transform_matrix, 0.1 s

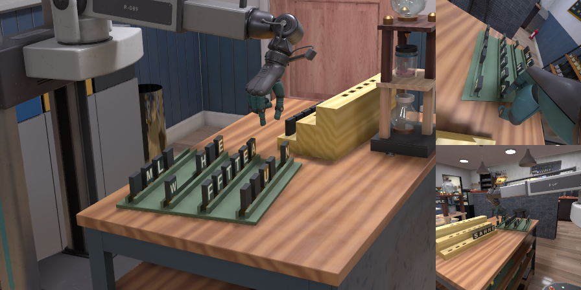R 670 -107 117, 7 6 -100, -42 -90 -9, 16, tips 15 23 122, 15 72 123, 7 36 86, -8 31 78, -18 32 70. Camera 1322 -1745 664, -42 85 -33, 90 42 -5
matrix: 0.903 -0.423 0.075 0.670 -0.427 -0.902 0.060 -0.107 0.042 -0.086 -0.995 0.117; gripper: 0.016; thumb: 0.015 0.023 0.122; index: 0.015 0.072 0.123; middle: 0.007 0.036 0.086; ring: -0.008 0.031 0.078; little: -0.018 0.032 0.070

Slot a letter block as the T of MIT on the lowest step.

matrix: 0.636 -0.767 0.083 0.660 -0.771 -0.636 0.036 -0.176 0.025 -0.087 -0.996 0.117; gripper: 0.014; thumb: 0.015 0.026 0.122; index: 0.015 0.069 0.123; little: -0.018 0.033 0.070
